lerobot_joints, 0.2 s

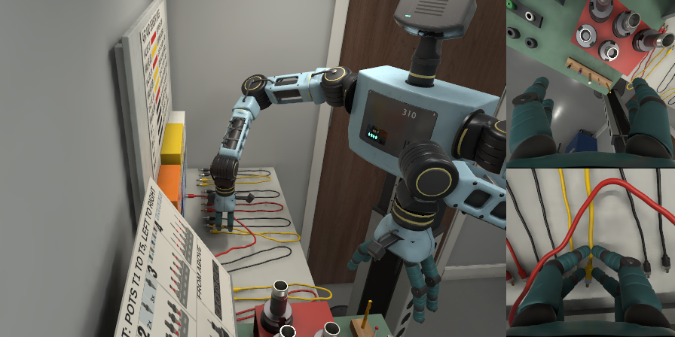R joints 59 67 -93 100 71 -61 -16, 405 -334 866, -1 1 -100, 59 81 0, 0, tips 19 -7 132, 19 9 132, -19 8 131, -19 -15 131. L joints 80 56 -63 102 -92 109 -46, 471 270 1175, 0 0 -100, 0 -100 0, 112, tips 19 66 131, 19 -66 131, -19 -66 131, -19 66 131. Torso joints 825. Base. Camera 952 484 1646, -54 -68 -49, -80 60 5
{"right_j1.pos": 58.7, "right_j2.pos": 66.8, "right_j3.pos": -93.3, "right_j4.pos": 99.9, "right_j5.pos": 71.1, "right_j6.pos": -61.3, "right_j7.pos": -15.6, "right_grip.pos": 0, "right_thumb_x.pos": 18.6, "right_thumb_y.pos": -7.3, "right_thumb_z.pos": 132.4, "right_index_x.pos": 18.6, "right_index_y.pos": 8.8, "right_index_z.pos": 132.2, "right_middle_x.pos": -18.6, "right_middle_y.pos": 8.2, "right_middle_z.pos": 130.9, "right_ring_x.pos": -18.6, "right_ring_y.pos": -14.7, "right_ring_z.pos": 130.6, "left_j1.pos": 80.2, "left_j2.pos": 56.3, "left_j3.pos": -63.2, "left_j4.pos": 102.0, "left_j5.pos": -91.5, "left_j6.pos": 109.3, "left_j7.pos": -45.8, "left_grip.pos": 100, "left_thumb_x.pos": 18.6, "left_thumb_y.pos": 66.1, "left_thumb_z.pos": 131.0, "left_index_x.pos": 18.6, "left_index_y.pos": -66.1, "left_index_z.pos": 131.0, "left_middle_x.pos": -18.6, "left_middle_y.pos": -66.1, "left_middle_z.pos": 131.0, "left_ring_x.pos": -18.6, "left_ring_y.pos": 66.1, "left_ring_z.pos": 131.0, "t1.pos": 825.2, "forward.pos": 0.0, "left.pos": 0.0, "turn_left.pos": 0.0}

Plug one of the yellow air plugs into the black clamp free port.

{"right_j1.pos": 62.7, "right_j2.pos": 68.5, "right_j3.pos": -90.7, "right_j4.pos": 108.2, "right_j5.pos": 72.1, "right_j6.pos": -68.9, "right_j7.pos": -13.0, "right_grip.pos": 0, "right_thumb_x.pos": 18.6, "right_thumb_y.pos": 17.4, "right_thumb_z.pos": 117.6, "right_index_x.pos": 18.6, "right_index_y.pos": -23.8, "right_index_z.pos": 110.4, "right_middle_x.pos": -18.6, "right_middle_y.pos": -22.0, "right_middle_z.pos": 111.9, "right_ring_x.pos": -18.6, "right_ring_y.pos": 15.3, "right_ring_z.pos": 113.7, "left_j1.pos": 80.2, "left_j2.pos": 56.2, "left_j3.pos": -63.2, "left_j4.pos": 101.8, "left_j5.pos": -91.6, "left_j6.pos": 109.3, "left_j7.pos": -46.0, "left_grip.pos": 100, "left_thumb_x.pos": 18.6, "left_thumb_y.pos": 66.1, "left_thumb_z.pos": 131.0, "left_index_x.pos": 18.6, "left_index_y.pos": -66.1, "left_index_z.pos": 131.0, "left_middle_x.pos": -18.6, "left_middle_y.pos": -66.1, "left_middle_z.pos": 131.0, "left_ring_x.pos": -18.6, "left_ring_y.pos": 66.2, "left_ring_z.pos": 131.0, "t1.pos": 825.2, "forward.pos": 0.2, "left.pos": -0.1, "turn_left.pos": 0.0}
